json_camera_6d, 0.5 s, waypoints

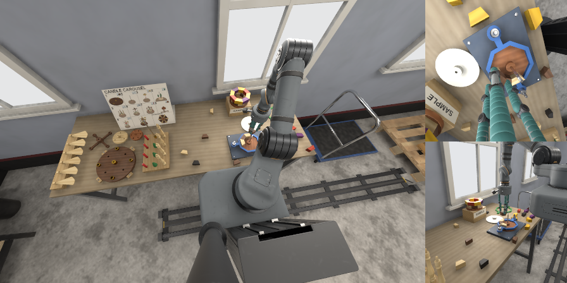R 272 -81 953, -1 47 88, 40 81 -43, 37. Base. Camera 938, 0 -46 -89
{"arm": {"position": [0.272, -0.081, 0.953], "rotation": [0.916, -0.352, 0.194, 0.402, 0.809, -0.430], "gripper": 0.037}, "base": [0.000, 0.000, 0.000]}

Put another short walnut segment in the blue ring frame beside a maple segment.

{"arm": {"position": [0.292, -0.061, 0.977], "rotation": [0.910, -0.365, 0.196, 0.415, 0.805, -0.425], "gripper": 0.000}, "base": [0.000, 0.000, 0.000]}
